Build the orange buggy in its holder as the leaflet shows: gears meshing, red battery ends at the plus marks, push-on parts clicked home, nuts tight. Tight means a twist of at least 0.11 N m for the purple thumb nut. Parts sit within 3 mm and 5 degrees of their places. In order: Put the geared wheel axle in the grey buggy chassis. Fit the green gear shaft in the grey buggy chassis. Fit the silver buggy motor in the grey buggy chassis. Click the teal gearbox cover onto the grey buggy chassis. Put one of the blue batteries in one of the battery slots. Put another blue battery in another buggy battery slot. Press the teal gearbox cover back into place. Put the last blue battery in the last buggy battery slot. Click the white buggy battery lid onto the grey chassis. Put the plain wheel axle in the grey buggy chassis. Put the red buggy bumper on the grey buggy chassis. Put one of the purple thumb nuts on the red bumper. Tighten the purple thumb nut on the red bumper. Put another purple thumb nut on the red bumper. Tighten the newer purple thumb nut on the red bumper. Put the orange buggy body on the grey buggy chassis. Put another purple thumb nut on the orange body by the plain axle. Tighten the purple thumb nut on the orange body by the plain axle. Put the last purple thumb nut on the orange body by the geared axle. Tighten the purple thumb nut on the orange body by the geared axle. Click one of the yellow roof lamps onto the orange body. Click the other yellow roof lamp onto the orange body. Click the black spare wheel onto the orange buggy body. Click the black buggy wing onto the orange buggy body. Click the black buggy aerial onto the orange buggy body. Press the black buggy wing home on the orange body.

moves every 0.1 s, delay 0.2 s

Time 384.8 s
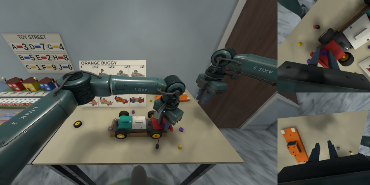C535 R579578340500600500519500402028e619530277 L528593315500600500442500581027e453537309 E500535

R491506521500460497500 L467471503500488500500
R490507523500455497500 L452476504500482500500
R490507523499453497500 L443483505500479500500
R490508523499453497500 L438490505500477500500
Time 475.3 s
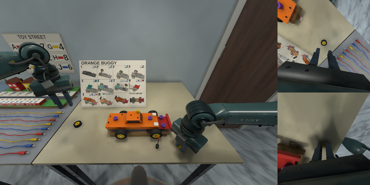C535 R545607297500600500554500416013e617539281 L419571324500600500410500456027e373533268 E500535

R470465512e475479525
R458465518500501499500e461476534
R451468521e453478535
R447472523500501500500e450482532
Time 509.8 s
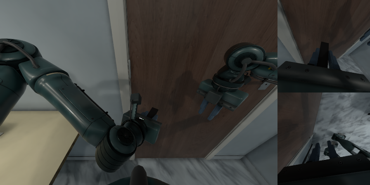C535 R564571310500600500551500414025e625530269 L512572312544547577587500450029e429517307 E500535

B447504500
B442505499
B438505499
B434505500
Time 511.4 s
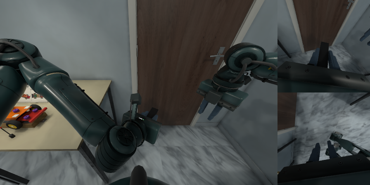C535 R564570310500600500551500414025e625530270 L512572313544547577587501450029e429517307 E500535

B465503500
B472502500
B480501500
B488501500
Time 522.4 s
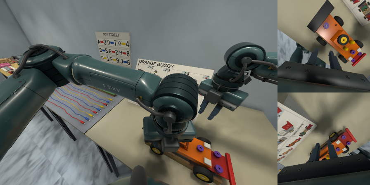C535 R564570310500600500551500414025e624530267 L519578284505600508600495501035e446522307 E500535

L501510496
L500504499
L500500500500500500500
hold
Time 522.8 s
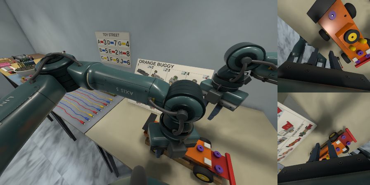C535 R564570310500600500551500414025e624530267 L519582281500600500600500506035e449525308 E500535

L500500500
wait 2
B500500497
B500500487
B500500472
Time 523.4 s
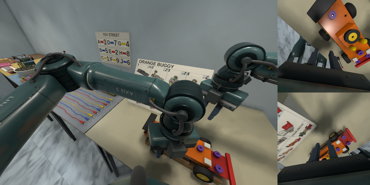C535 R564570310500600500551500414025e624530267 L519582281500600500600500506035e449525308 E500535

B500501457
B500501445
B501501436
B501500430
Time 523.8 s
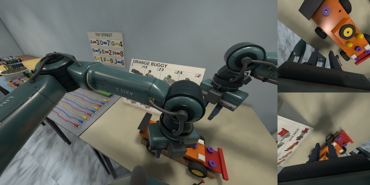C535 R564570310500600500551500414025e624530267 L519582281500600500600500506035e449525308 E500535

B501500427
B501500427
B501501430
B501501437
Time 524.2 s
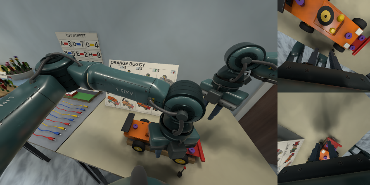C535 R564570310500600500551500414025e624530267 L519582281500600500600500506035e449525308 E500535

B500500446
B500500457
B500500471
B501500486
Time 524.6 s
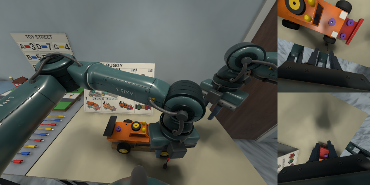C535 R564570310500600500551500414025e625530266 L519582281500600500600500506035e450525308 E500535

hold
hold
hold
hold
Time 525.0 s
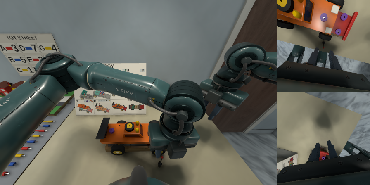C535 R564570310500600500551500414025e624530267 L519582281500600500600500506035e449525308 E500535

hold
L500514500
L499529500
L499536501
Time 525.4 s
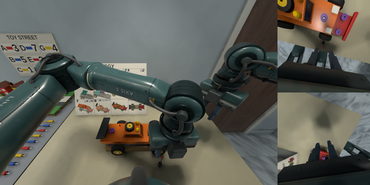C535 R564570310500600500551500414025e624530267 L519584281500600500600500506035e449526308 E500535

L499533501
L499520500
hold
hold
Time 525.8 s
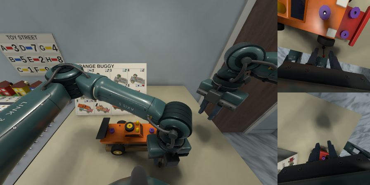C535 R564570310500600500551500414025e624530267 L519597281500600500600500506035e450532309 E500535

hold
L501506500
L501513501
L500518501
L500518500
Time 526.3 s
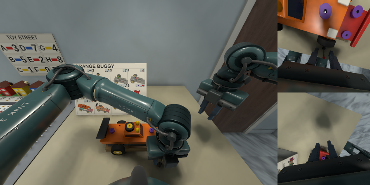C535 R564570310500600500551500414025e624530267 L519598281500600500600500506035e450534309 E500535

L500515500
L500511500
hold
L500502500
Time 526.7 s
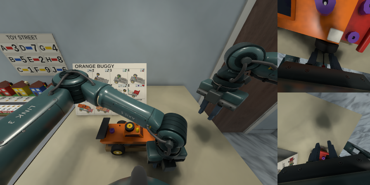C535 R564570310500600500551500414025e624530267 L519605281500600500600500506035e451537309 E500535

hold
L500500500500500500472
L500500500
hold
hold
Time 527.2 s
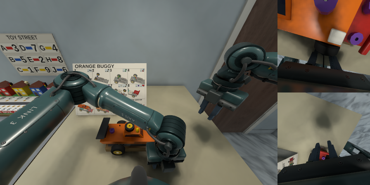C535 R564570310500600500551500414025e624530267 L519606281500600500600500506031e451537309 E500535

hold
hold
hold
hold
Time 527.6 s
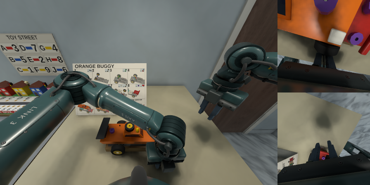C535 R564570310500600500551500414025e624530267 L519606281500600500600500506013e451537309 E500535

L500491500
L499481500500499500500
L495468501
L489460502500497500500
L477457504500494501500
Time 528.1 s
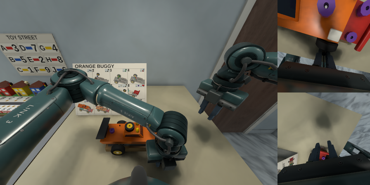C535 R564570310500600500551500414025e624530267 L518599282500600500600500507013e449533309 E500535

L465460507500491501500
L455469511500489500500
L449476516500487500500
L450480525499485501500
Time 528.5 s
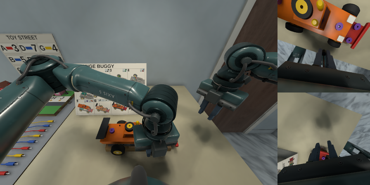C535 R564570310500600500551500414025e624530267 L504582285501600501598499519013e433524308 E500535

L455481534499485501500
L463484544500485501500
L469490548500486501500
L477508541500489501500
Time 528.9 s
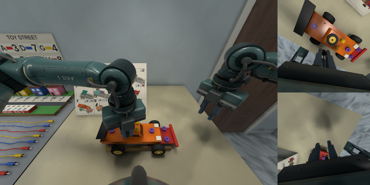C535 R564570310500600500551500414025e625530267 L486574298500600500592500539013e411523301 E500535

L484525530501492500500
L492528516501496500500
L497522506
L500512501
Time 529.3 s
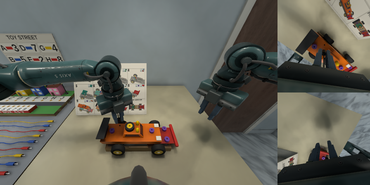C535 R564570310500600500551500414025e624530267 L478580311500600500586500550013e404529299 E500535

hold
hold
hold
L500503500
L500507501
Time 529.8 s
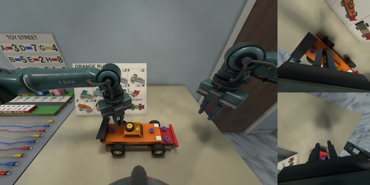C535 R564570310500600500551500414025e624530267 L478584312500600500586500550013e404530299 E500535

L500510501
L500510501
L500510500501501500500
L500509500
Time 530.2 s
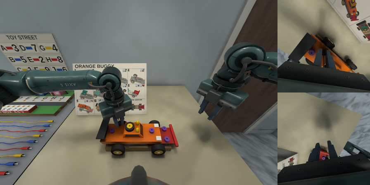C535 R564570310500600500551500414025e624530267 L478588312500600500586500550013e404532300 E500535

L500508500500500500500
L500509500
hold
hold
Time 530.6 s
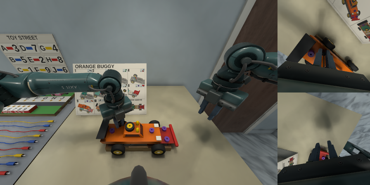C535 R564570310500600500551500414025e624530268 L478588312500600501587499550013e404533300 E500535

L500505500
L500501500500499500500
hold
L500501500500500500510
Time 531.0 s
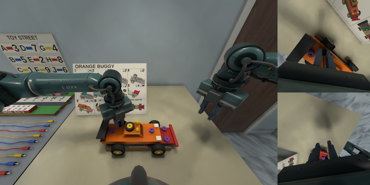C535 R564570310500600500551500414025e624530267 L478588312500600501586499551013e404533300 E500535

L500500500500500500509
hold
hold
hold
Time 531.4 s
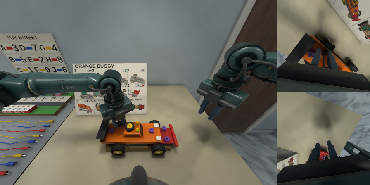C535 R564570310500600500551500414025e624530267 L478588312500600501586499551022e404533300 E500535

hold
L500493500
L500484500
L501472499
L500463499
L499458499e501476495
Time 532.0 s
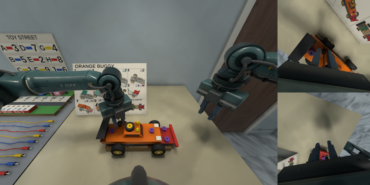C535 R564570310500600500551500414025e624530267 L478584312500600502586499551022e404529299 E500535

L495460497
L481476489499500500500
L467497484
L467518484
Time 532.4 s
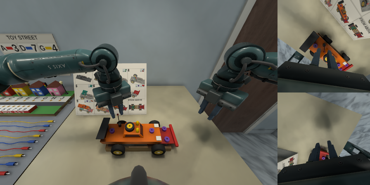C535 R564571310500600500551500414025e624530267 L476567311500600502586499551022e402522296 E500535

L477530489499500500478
L488528494
L495520498
L499512500
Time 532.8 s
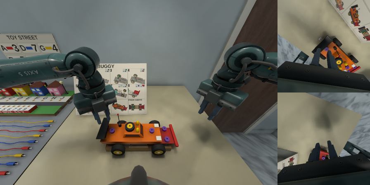C535 R564570310500600500551500414025e624530267 L465575305500600500586500551022e391528290 E500535

L500508500
L500507500
L500508500
L500507500
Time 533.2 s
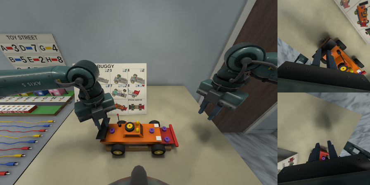C535 R564570310500600500551500414025e624530267 L464580305500600500586500551004e391530290 E500535

L501509500
hold
hold
L500501500
L499492499
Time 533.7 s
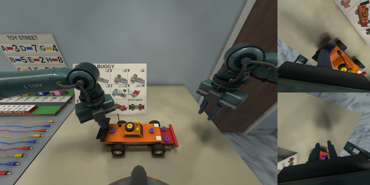C535 R564571310500600500551500414025e624530268 L464581305500600501586500551000e391531290 E500535

L491478493
L481465486
L474460481
L472461480500500500540
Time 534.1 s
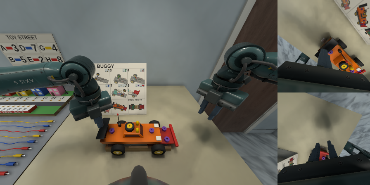C535 R564570310500600500551500414025e624530267 L459570301500600501586500551000e387528286 E500535

L476469483500499500540
L483479488499500500540
L491489494499500500540
hold
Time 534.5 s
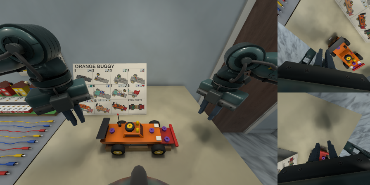C535 R564570310500600500551500414025e624530267 L450559295500600501586499551019e380524276 E500535

hold
hold
hold
hold
